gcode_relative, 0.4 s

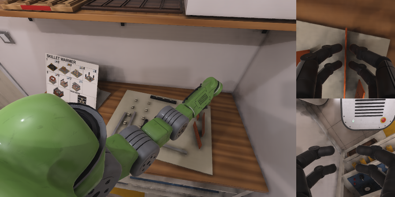R 173 -191 767, 0 0 -100, 0 100 0, 34, tips 19 -25 130, 18 25 131, -18 25 131, -18 -25 130. L 747 182 923, 29 19 -94, 55 -84 0, 12, tips 19 14 147, 18 -14 147, -18 -14 147, -18 14 146. Base. Head 39 46. Camera 95 51 1599, 54 44 -72, 63 -77 0

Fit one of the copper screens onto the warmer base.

T2 G91 G1 X0.0 Y0.0 Z0.0 A0.0 B0.0 C0.0 S2.2
T2 M100 (thumb) 0.0 -5.4 0.0
T2 M100 (index) 0.0 5.1 0.1
T2 M100 (middle) 0.0 5.3 0.2
T2 M100 (ring) 0.0 -4.3 0.1
